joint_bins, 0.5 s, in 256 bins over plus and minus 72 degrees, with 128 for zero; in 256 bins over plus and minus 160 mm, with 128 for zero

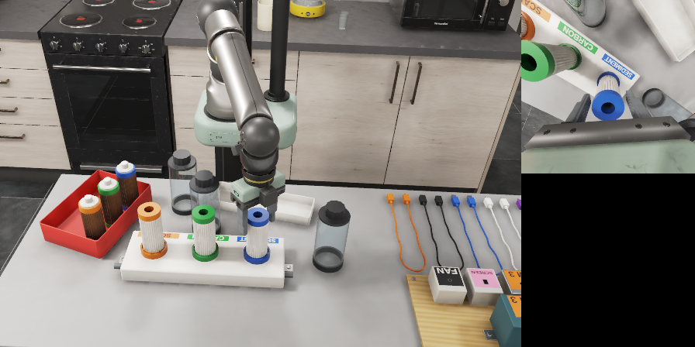R joints 1 44 22 75 -17 64 -17, 648 125 141, 0 0 -100, -64 77 0, 65. Torso joints 579. Base. Camera 1514 161 911, -81 -3 -59, -5 100 2

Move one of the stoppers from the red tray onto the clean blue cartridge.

128 126 128 126 129 132 127 153 128 128 128 128
